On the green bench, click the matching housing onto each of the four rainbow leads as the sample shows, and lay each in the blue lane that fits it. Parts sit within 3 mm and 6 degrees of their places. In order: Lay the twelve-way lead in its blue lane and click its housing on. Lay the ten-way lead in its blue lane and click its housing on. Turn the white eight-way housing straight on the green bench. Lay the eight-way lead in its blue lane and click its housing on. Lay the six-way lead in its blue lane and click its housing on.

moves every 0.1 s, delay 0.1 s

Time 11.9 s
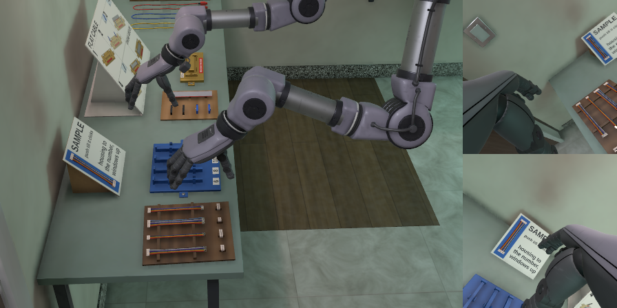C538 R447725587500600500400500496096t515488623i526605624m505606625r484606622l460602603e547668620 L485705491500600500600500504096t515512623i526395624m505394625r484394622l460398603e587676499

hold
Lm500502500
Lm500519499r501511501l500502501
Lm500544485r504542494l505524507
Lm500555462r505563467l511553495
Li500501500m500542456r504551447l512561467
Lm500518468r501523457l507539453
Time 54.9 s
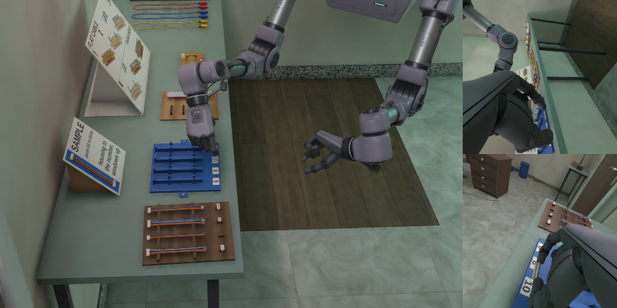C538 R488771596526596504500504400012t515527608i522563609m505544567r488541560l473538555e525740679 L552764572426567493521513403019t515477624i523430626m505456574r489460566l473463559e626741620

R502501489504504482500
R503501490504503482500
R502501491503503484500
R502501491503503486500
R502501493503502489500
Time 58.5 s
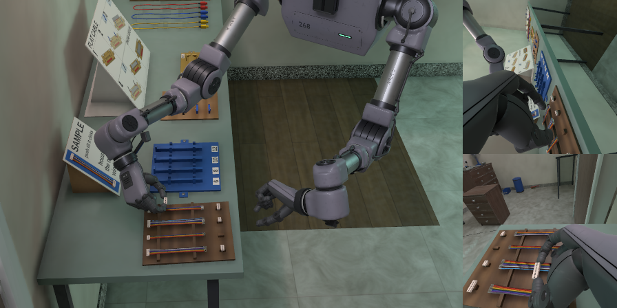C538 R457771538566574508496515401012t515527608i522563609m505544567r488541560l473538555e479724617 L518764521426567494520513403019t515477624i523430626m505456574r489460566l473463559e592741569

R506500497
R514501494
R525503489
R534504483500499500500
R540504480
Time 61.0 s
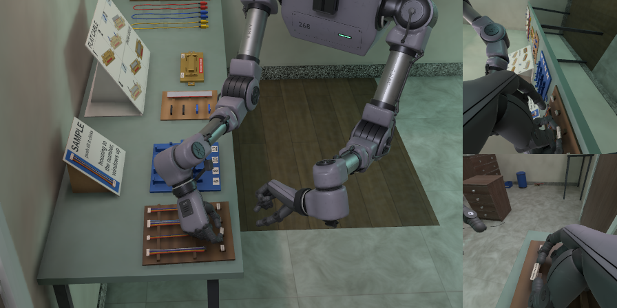C538 R493780521555583509497513401011t515527609i522562609m505544565r488542558l472539552e507731609 L517764521426567494520513403019t515477624i523430626m505456574r489460566l473463559e592741569

R501502500499500510500m500500502
R500502500499499508500t501503499r500499502l500500502
R500502500500499506500i500497499m500500502
R500501500500500504500
hold
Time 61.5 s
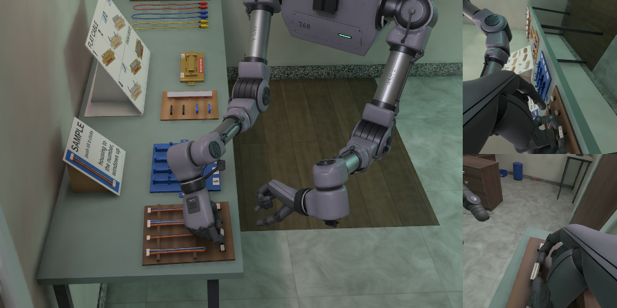C538 R493781521540591508496511401011t515527609i522562609m505544567r488541560l473539554e514733610 L518764521426567494520513403019t515477624i523430626m505456574r489460566l473463559e592741569

hold
R500500500
hold
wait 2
R500501500
R500502500
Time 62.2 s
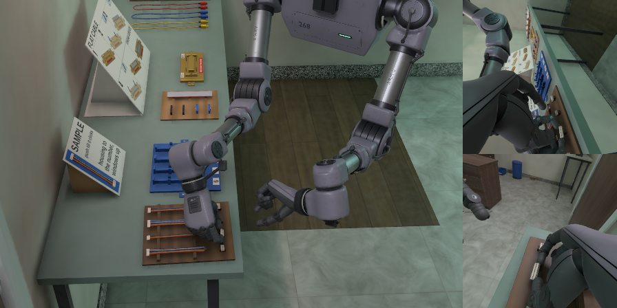C538 R493781521539592508495511401011t515527609i522562609m505544568r488541560l473539554e515733610 L518764521426567494520513403019t515477624i523430626m505456574r489460566l473463559e592741569

Rt500502499i500498499
R500502500t500501500i500499500
Rt500499500i500501500
hold
Rt500499500i500502500
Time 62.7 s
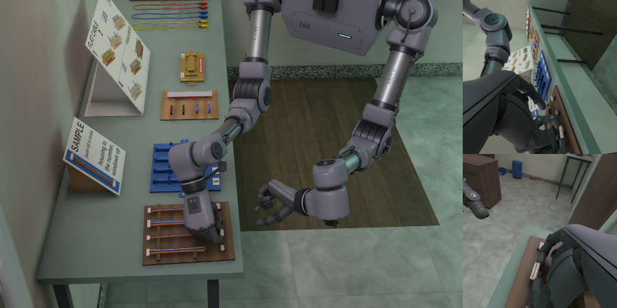C538 R493782520539592508495511401012t515527609i522562609m505544568r488541560l473539554e515733610 L517764521426567494520513403019t515477624i523430626m505456574r489460566l473463559e592741569

Rt500498500i500502500
Rt500496500i500506500m500500503r500499503l500499502
Rt501495500i501507500m500499505r500499504l500499504
Rt500497500r500499505l500499504
Rt500499500m500500503
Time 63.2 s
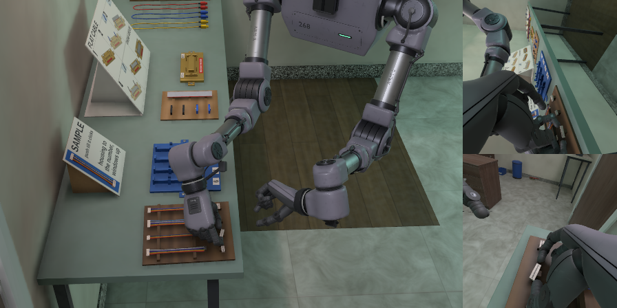C538 R493782521539592508495511401019t515522609i523568609m505544570r489540562l473538556e515733610 L518764521426567494520513403019t515477624i523430626m505456574r489460566l473463559e592741569

Rm500500502r500500502
Rl500500501
R499498500m500500501
R497493499
R495486499t500502500i500499501
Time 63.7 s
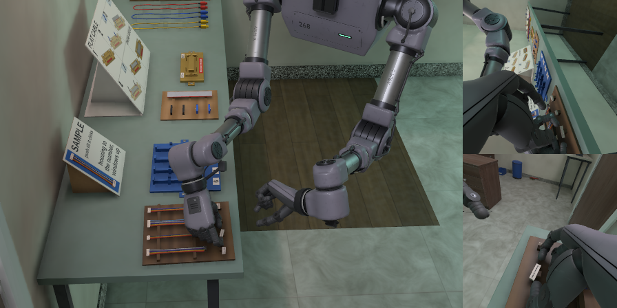C538 R493782521539592508495511401021t515521609i523571609m505543574r489540566l473538559e515733610 L518764521426567494520513403019t515477624i523430626m505456574r489460566l473463559e592741569

R493478500500500501500t500505500i499495500
R490474503500500502500 L499500500t501499500i500501500
R476481510499501506500 L492502500t501500500
R460491516498501511500t500502500 L483504501
R455497518499501512500 L472507502500499500500
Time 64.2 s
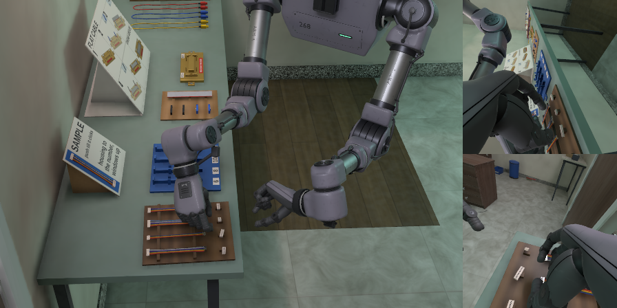C538 R484771523532594506494509401014t515526609i523566609m505543574r489540566l473538559e513733610 L516764521426567494520513403018t515477624i522431626m505456574r489460566l473463559e591741569

R458498516499501511500t500499499i500498499 L465509501500498500500
R466499513499501509500t501501499i500496499m500500497r500500498l500500498 L467508501
R474499510499501507500t500499500i500500501m500501500r500500501l500499500 L474506501
R484500507499501505500t500502500i500499500m500500499r500501500 L483504501
R491500504499500503500t499500501i500502501m500500502r500500501l500500501 L489502500499499500500
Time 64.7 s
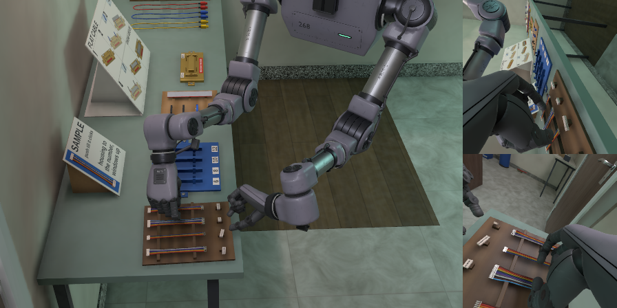C538 R465771530516599504490505401012t516527608i522564609m505544573r489540565l473537559e505736615 L500768522426567493521514403018t515477624i522431626m505456574r489460566l473463559e580735569

R496500501t500501500
L499501500
hold
hold
B501501499
B507505496
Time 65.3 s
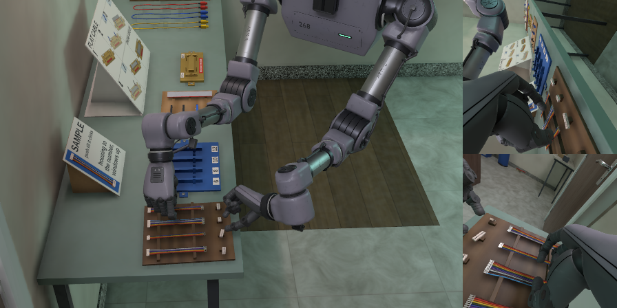C538 R463771531514599503491504401012t516527608i523565610m505544574r489540566l473538559e504737616 L498769522426567492522513403018t515477624i522431626m505456574r489460566l473463559e578734569

B515511491
B519514488
B514510491
hold
L500502505501500500500
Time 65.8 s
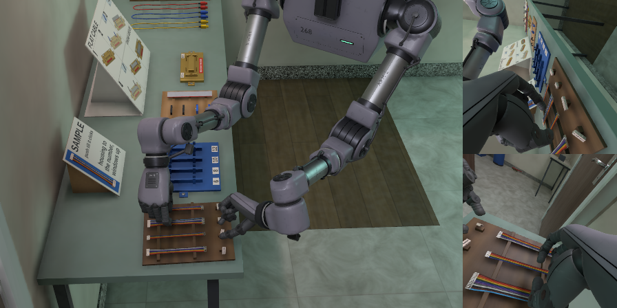C538 R460770524514599502488504401012t516528608i523565610m505544575r489540566l473538559e504737610 L495768514426567494519512403018t515477624i522431626m505456574r489460566l473463559e576734561

hold
L500499499
hold
hold
hold
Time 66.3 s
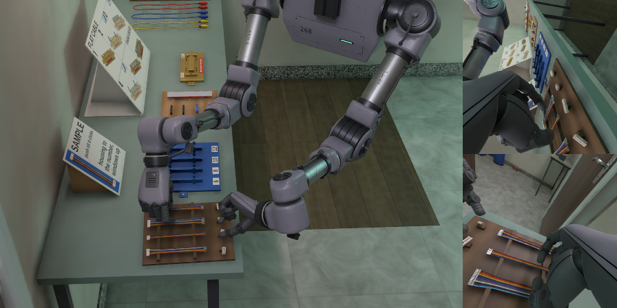C538 R460771526514599503488504401012t516528608i523565610m505544575r489540566l473538559e504737610 L495769516426567494519513403018t515477624i522431626m505456574r489460566l473463559e576734561

hold
R500500500
R500500500
R501503502 L500502501500502500500
R503507505500499500500 L501504503500504500500
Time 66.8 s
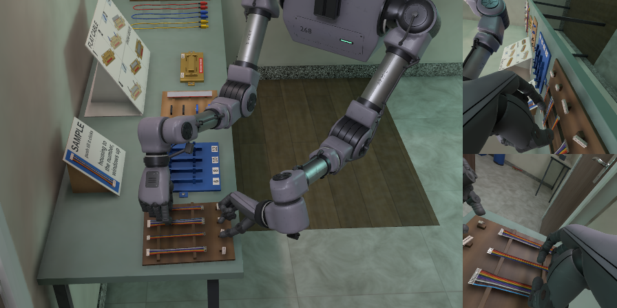C538 R460771526514599503488504401012t516528608i523565610m505544575r489540566l473538559e504737610 L495769516426567494519513403018t515477624i522431626m505456574r489460566l473463559e576734561

R504511507 L501506505500507500500
R504512508 L502510507500510500500
R504512507500499500500 L501511506500510500500
R503510505 L501510505500509500500
R502510504 L501509505500507500500
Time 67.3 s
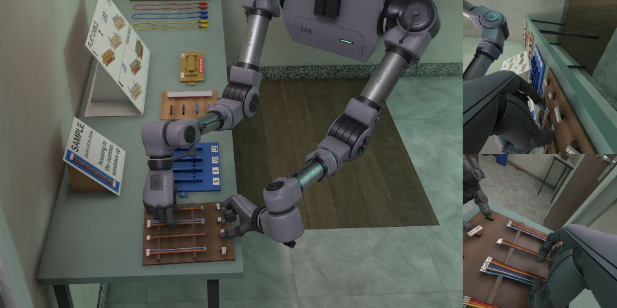C538 R462776530514599503490504401012t516528608i523565610m505544575r489540566l473538559e506740614 L495773520426567506504513401018t515477624i522431626m505456574r489460566l473463559e574730558

R502510503 L500509504500505500500
R501509501 L500510502
R500508500 L499510500
R500506500 L499507500
hold
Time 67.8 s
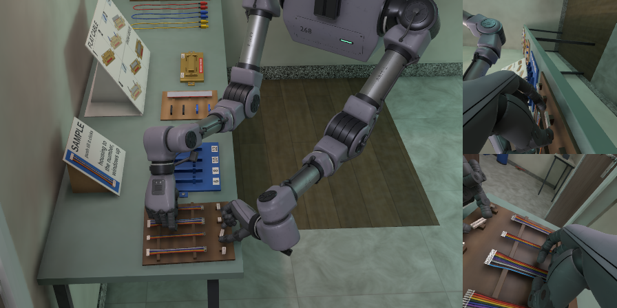C538 R463781531514599503490504401012t516528608i523565610m505544575r489540566l473538559e507741615 L495779521426567510498513401018t515477624i522431626m505456574r489460566l473463559e572726554

L500500500
hold
Ri500499500
Rt500504500i500496500 L500501500t500497500i500503500
R500501500t500505500i500495500 L500501500499501500500t500495500i500505500
Ri500495500 L500501500499502500500
Ri500495500 L500500500500501500500t500496500i500505500
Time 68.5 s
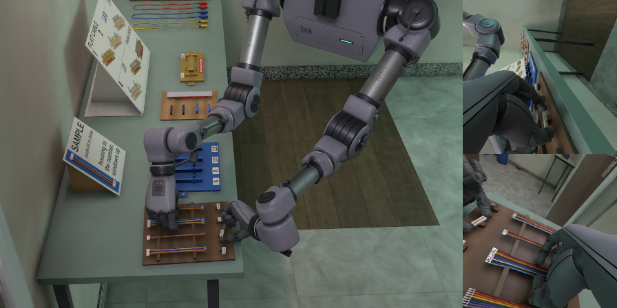C538 R463782531514599503490504401006t516531608i522561610m505544575r489540566l473538559e507741616 L495779521426567510497512401013t515474624i522434626m505456574r489460566l473463559e572725554

R500500499t500502500i500495500 Lt500499500i500501500
R500500499t500498499i500499499 Lt500495499i499505499m500500499r500500499l500500499
Rt501502498i500497497m500500498r500500499l500500499 Lt500493498i499507497m500500497r500500497l500500497
Rt501503498i500497497m500500497r500500497l500500497 Lt500492498i499508497
Rt501505498i500496498m500500497 Lt501493498i499508498m500500497r500500497
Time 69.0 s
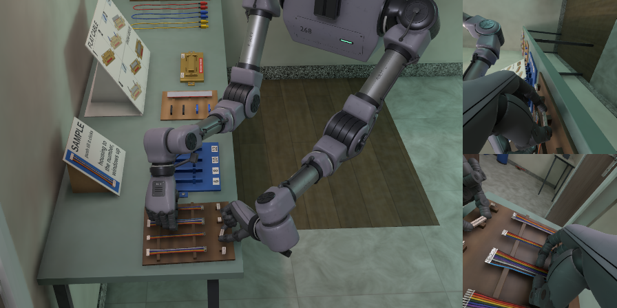C538 R463782530514599503490504401006t516530608i522558609m505544573r489540565l473538559e507741615 L495779521426567511497513401011t514472624i522436625m505456572r489460564l473463557e571725554

Rm500500497r500500497 Lm500500497r500500497l500500498
R500495500t500505498m500500497r500500497l500500498 L500494500t502493499m500500497l500500498
R500489500m500500497l500500498 L500484500m500500497r500500497l500500498
R501484496i500496499m500500497r500500497l500500498 L500480498500498500500
R503483491501499501500m500500497l500501498 L500482495500493500500t502492498m500500497r500499498l500499498
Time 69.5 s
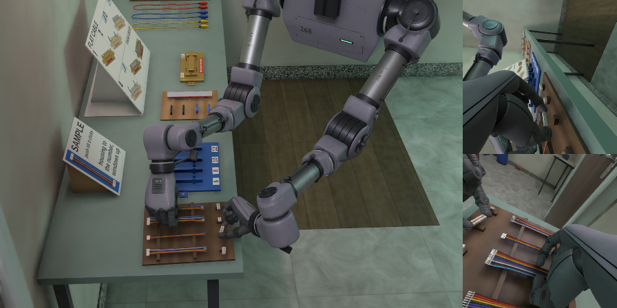C538 R463780530514599503490504401005t515531608i522558609m505544569r489540561l473538555e507741615 L496776521426567511497513401011t514472624i522436626m505456568r489460560l473463554e572726555

R507484483501498501500 L502488492500488500500
R510488475500497500500m500500497r500501499l500501498 L503494490500484500500
R512493470500497500500 L503498488500482500500m500499499r500499499l500499499
R513495467500496500500 L503498487500481501500
R513497468500496500500m500501500r500501499l500501499 L503498488500481501500
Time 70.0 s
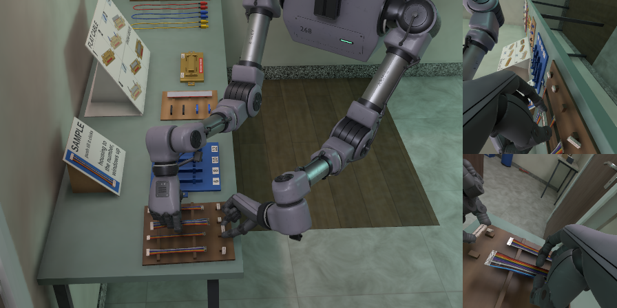C538 R468773518513599504494505400005t515531608i522558610m505544565r488541558l473539552e508734606 L496770515427567491524513404011t515472624i522436626m505456565r488459558l473461552e577735561

R511497473499497500500 L503499490500483500500
R509498478499498500500 L501500492500487500500
R507499482500498500500 L501500493500490501500
R504499486 L500499495500493501500
R503499491 L500499498500496500500
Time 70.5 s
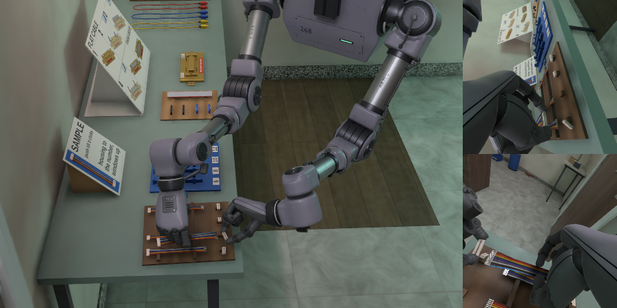C538 R473771506513599505499505400006t515531608i522558610m505545565r488542558l472540552e507723596 L498769510431567472547513413011t515472624i522436626m505455564r488458558l472461552e581741568

R502499496 L500500500500498500500
hold
hold
hold
B497498499
B491495498
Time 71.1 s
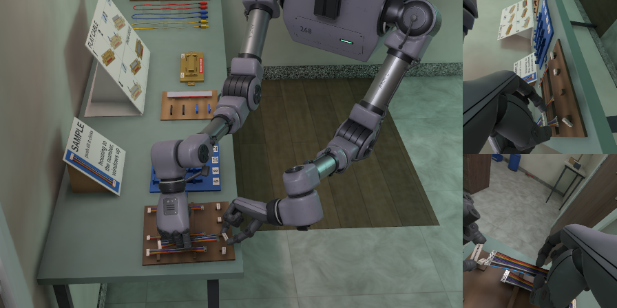C538 R473771504513599505499505400006t515531608i522558610m505545565r488542558l472540552e507721594 L498769509431567471550513414011t515472624i522436626m505455564r488458558l472461552e581741569

R500501501 B482490496
B473484494
B465479492
B458475491
B451471490
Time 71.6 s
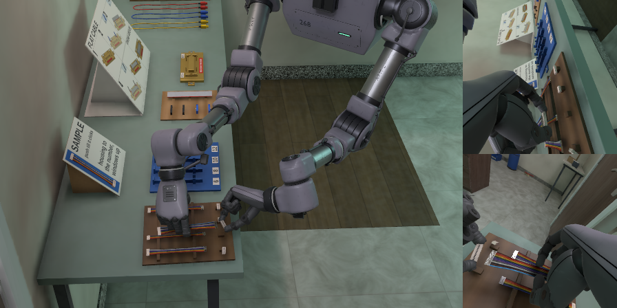C538 R472771518513599505498505400006t515531608i522558610m505545565r488542558l472540552e506721608 L496769523431567472548513413011t515472624i522436626m505455564r488458558l472461552e581741582

B447469489
B444467488
L500500500 B442466487
B441466487
Rt501504499i499495497 Lt503493499 B442467487
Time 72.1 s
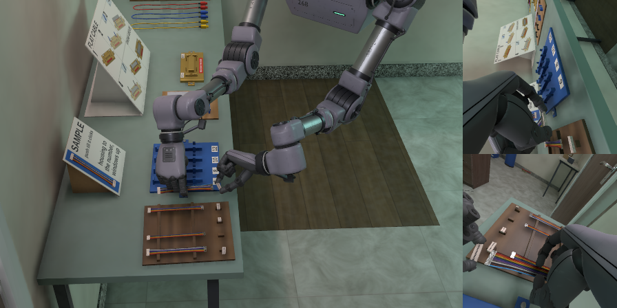C538 R468771556514599504493505400006t515531608i522558610m505545565r488542558l472540552e507721645 L493769560430567475544513411011t515472624i522436626m505455564r488458558l472461552e580741615

B445468488
B449470489
B453473490
B460477491
B467480492
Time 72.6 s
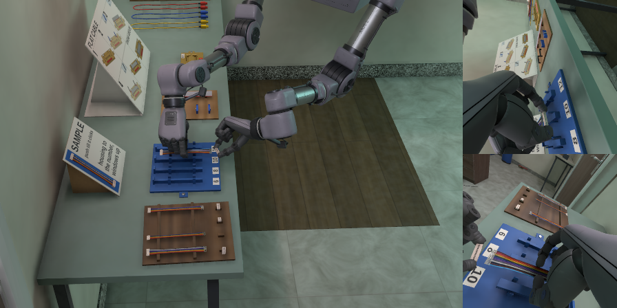C538 R466771595514599504489505401006t515530609i522558609m505545565r488542558l472540552e509721681 L491769598429567478540513409012t516472625i522436626m505455564r488458558l472461552e580741649

B475485494
B484491496
Lt500492498 B493496498
hold
hold
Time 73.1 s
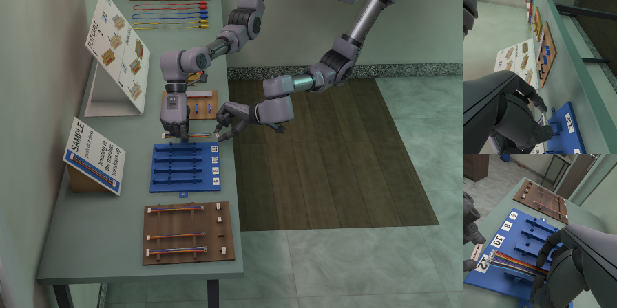C538 R466771612514599503487505401006t515530609i522558609m505545565r488542558l472540552e510721697 L491770614428567479538513409012t516472625i522436626m505455564r488458558l472461552e581741663

hold
hold
R497507500 L499503501
R494514499 L497505500
R493516499 L496505500
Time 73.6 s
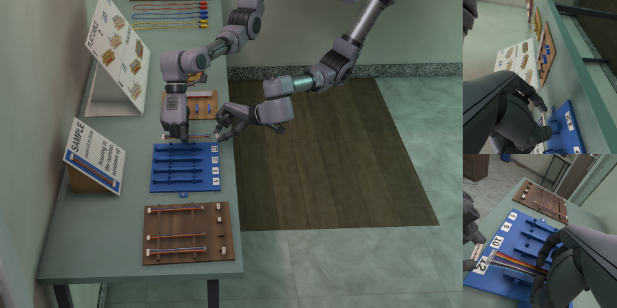C538 R465772611514599503487505401006t515530609i522558609m505545565r488542558l472540552e509721696 L490770613428567479538513409011t515472624i522436626m505455564r488458558l472461552e581741662

R495514499 L496505500
R498512499 L497506500500501499500
R499510500 L497506500
R499506499t502506498i500496499 L497505500
R499504500 L496506501
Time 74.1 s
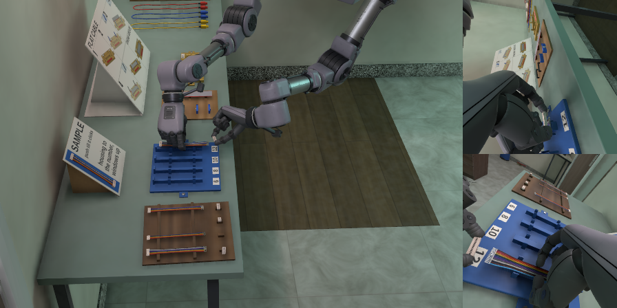C538 R463779610514599503487505401006t515530609i522558609m505545565r488542558l472540552e506718696 L488773613429567480538513408011t515472624i522436626m505455564r488458558l472461552e579740661

R499502500 L496506501
R498501500 L497505500
R498501501 L498504500
R498501503 L498504500
R498501503 L498504500
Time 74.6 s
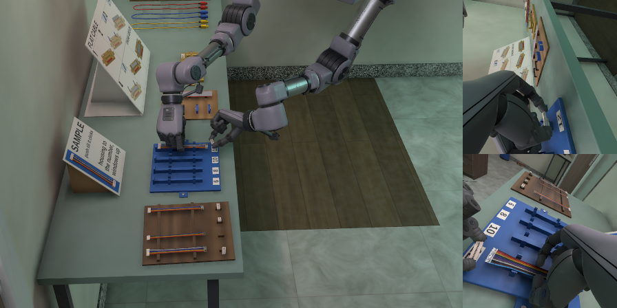C538 R462780610514599503487505401006t516531609i522558610m505545565r488542558l472540552e505717695 L487776613429567480538513408011t515472624i522436626m505455564r488458558l472461552e578739661

R498501501 L498503500
L498503501
R500501500t501504498i500495497 L498503501
hold
hold
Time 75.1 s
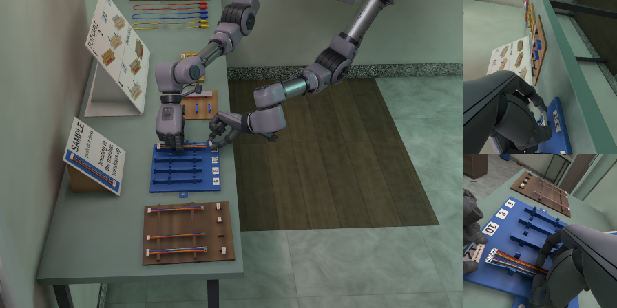C538 R462780610514599503487505401005t516531609i522559610m505545565r488542558l472540552e505717695 L486777613429567480538513408011t515472624i522436626m505455564r488458558l472461552e578738660

hold
L499500500
L497500500
L496500500
L497500500
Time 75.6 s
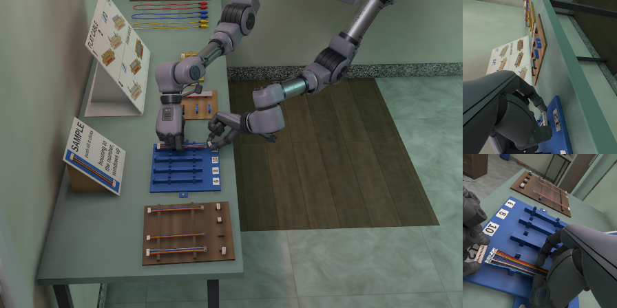C538 R462781610514599503487505401006t516531609i522558610m505545565r488542558l472540552e505716695 L485777613429567480538513408011t515472624i522436626m505455564r488458558l472461552e577738660

L498500499
L499501500
L499501500
hold
L499501500
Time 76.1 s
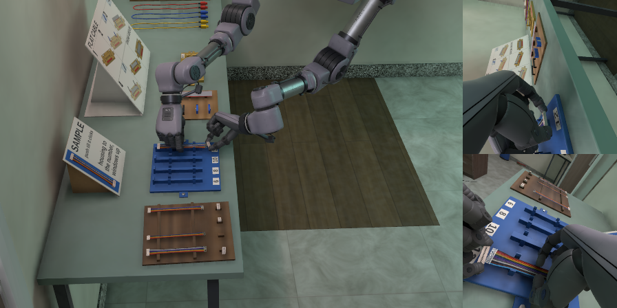C538 R462781610514599503487505401006t516531609i522559610m505545565r488542558l472540552e505716695 L484778613429567480538513408011t515472624i522436626m505455564r488458558l472461552e576737659

hold
L499501499500501500500
L499500499500502500500
L499500498500503500500
L500500498500504500500
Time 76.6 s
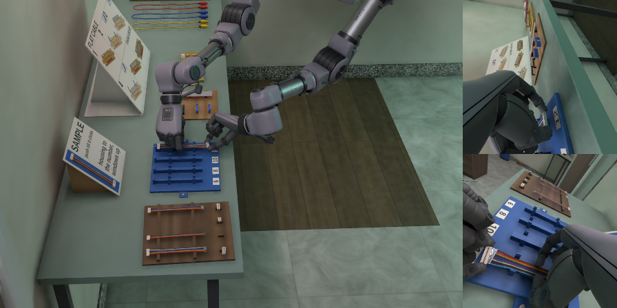C538 R462781610514599503487505401006t516531609i522558610m505545565r488542558l472540552e505716695 L483778612428567482536513408011t515472624i522436626m505455564r488458558l472461552e576736658

L499500497500506500500
L499500498500508500500
L498500499500510500500
L497500500500510500500
L498500500500508500500
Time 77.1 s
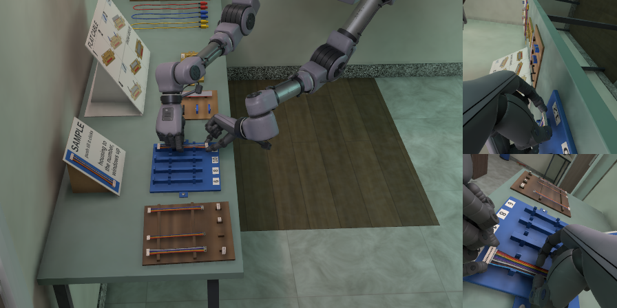C538 R462781610514599503487505401006t516531608i522559610m505545565r488542558l472540552e505716695 L482778612426567492522513403011t515472624i522436626m505455564r488458558l472461552e573730651

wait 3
Lt501496499i499504499
Lt500499500i500500501
Lt500501500i500499500
hold
Lt500501500i500499499
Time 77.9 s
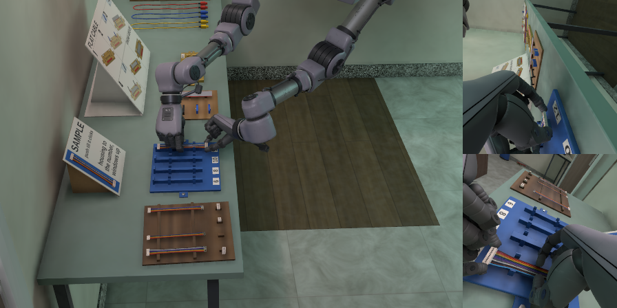C538 R462781610514599503487505401006t516531608i522558610m505545565r488542558l472540552e505716695 L482778612426567496517513402013t515474625i522435626m505455564r488458558l472461552e571725647

Lt500501500i500499500
L501500500t500505500i500495500
Lm500501505r500501504l500501504
Lt500503500m500500506r500501505l500501505
Lt500500499m500500506r500501506l500501505
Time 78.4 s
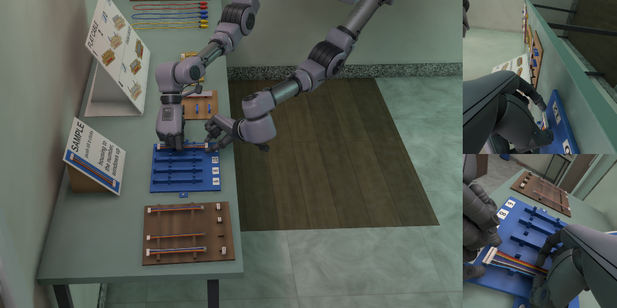C538 R462781610514599503487505401006t516531608i522558610m505545565r488542558l472540552e505716695 L482778612426567496517513402020t515478625i522430626m505456567r488459560l473462554e571725647

R500501500 Lt500499500m500501505r500501505l500501504
R500502500 Lm500501504
L503500500
R500502501 L510499501
L513499499501499500500
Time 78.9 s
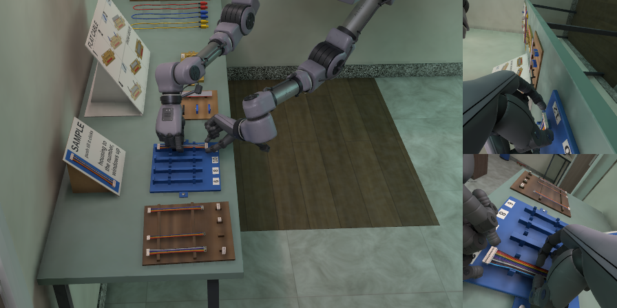C538 R462781610514599503487505401006t516531608i522558610m505545565r488542558l472540552e505716695 L483778612426567496517513402019t515477624i523430626m505457574r489460566l473463559e571726647

L511500496502496500500
L506500492502493500500
R501502501 L504501490502491500500
L502501491502492501500
L500501493502495501500
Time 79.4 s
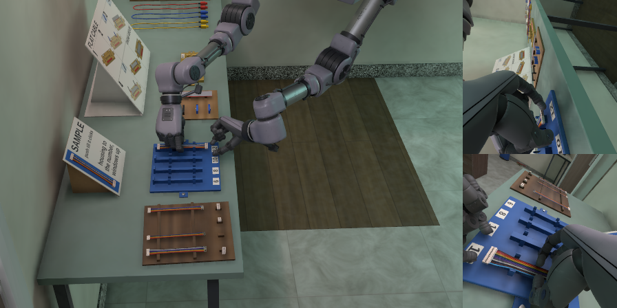C538 R462781610514599503487505401006t516531608i522558610m505545565r488542558l472540552e505716695 L488778608427567490528516405019t515477625i523430626m505457574r489460566l473463559e577732650

L499501496501497500500
hold
hold
L499500501
L498499500
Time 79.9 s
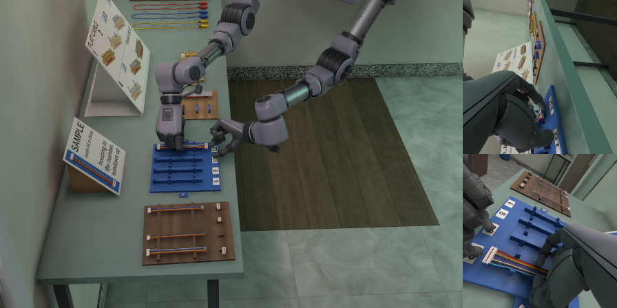C538 R462781610514599503487505401006t516531608i522558610m505545565r488542558l472540552e505716695 L487778606427567488531517407019t515477625i523430626m505457574r489460566l473463559e577732649

L497499500
L497500500
L496500500
L494498500
L493498500
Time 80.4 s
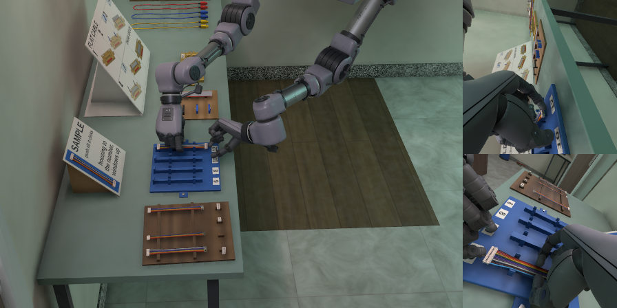C538 R462781610514599503487505401006t515531608i522558610m505545565r488542558l472540552e505716695 L486778606427567488531517407019t515477625i522431625m505457574r489460566l473463559e576731649

L492497500
L490497499i500497501
L488496499
Li500495501
R499502501
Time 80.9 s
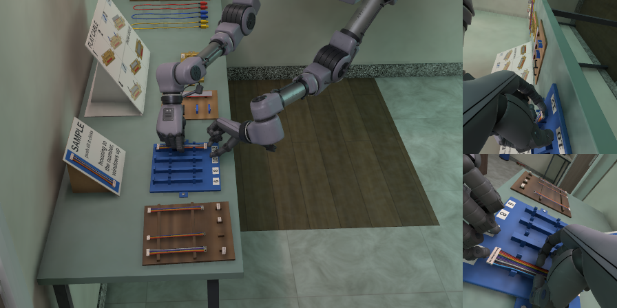C538 R462781610514599503487505401006t515531608i522558610m505545565r488542558l472540552e505716695 L485778607428568489530517406017t515478625i522433625m505457574r489460566l473463559e574729647

Li500494501
Li501493502
Li501492502
L493498498
L497499499i501491502
L500500500
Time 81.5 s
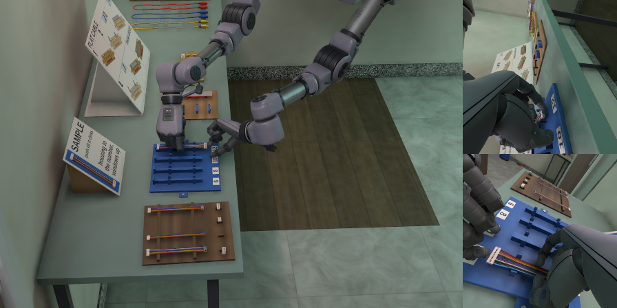C538 R462781610514599503487505401006t515531608i522558610m505545565r488542558l472540552e504716695 L485777606428568489530517406018t515477625i522431625m505457574r489460566l473463559e574729647

L503502501
R500501501 L506502501
R501501501 L508500501i500498500
R502500501 L508494501i500504499
R502500501t500503499i500497499 L507489502t500497500i499506499
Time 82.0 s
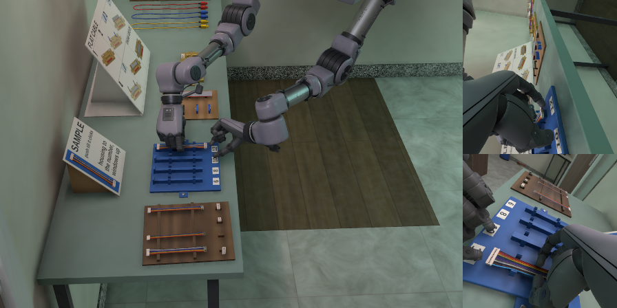C538 R462781610514599503487505401006t516531608i522558610m505545565r488542558l472540552e505717695 L488777606427567488531517407022t515477625i523424627m505457574r489460566l473463559e577732649

R502500501t500501500i500499500 L508487506500502500500t500498500
Rt500499500i500500499 L511486512500504500500t500493499i499507499m500500499r500500499
Ri500501500 L514488518500506500500t500499500i500503500m500500501r500500501
Rt500498500 L516491523500507500500t501497499i500503499m500500501r500499500
Rt500498500i500502500 L517494527500509500500t500502500i500499500m500500501r500500501
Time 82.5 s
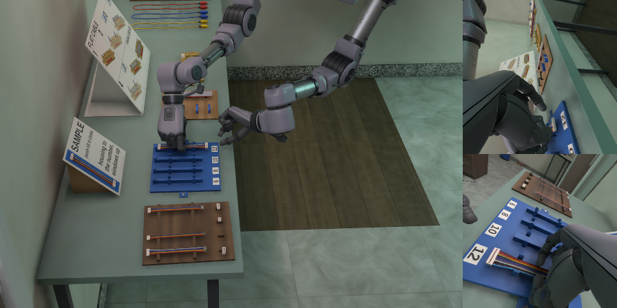C538 R463781610514599503487505401007t516530608i522559610m505545565r488542558l472540552e506718696 L494770612426567492525517405013t515473624i522433625m505457574r489460566l473463559e582738654

R500498500t500496500i500504500 L517497530500511500500
R500489500t500494500i501508500m500499503r500499502l500499502 L515499529499510500500i500499501
R501481498t500501500i500502500m500499505r500499505l500499504 L513500525500509500500
R504479493499505500500t500502500i500501500m500499507r500499506l501498505 L512500521500508500500
R507481486499510500500m500500506r500499506l500499505 L511499518500507500500
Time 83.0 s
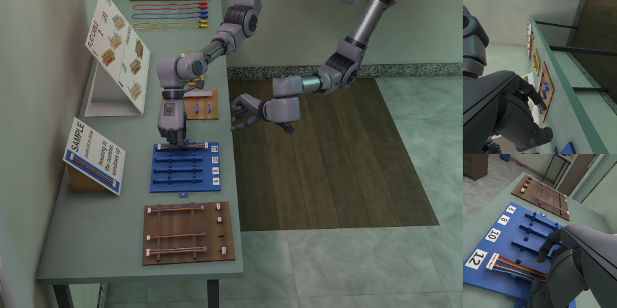C538 R463775610514599503486505401013t516526608i522565610m505544568r489541561l473539554e507718696 L503769628426567504509516402015t515474624i522432626m505457575r489460566l473463559e586744663

R509490485500511500500m500500504l500499504 L508499515500505500500
R508495486500511500500t500501500 L506500512500504500500
R506498490499508500500m500500501r500500501 L504500508500503500500
R504499493499505500500 L503500505500502500500
R502500497
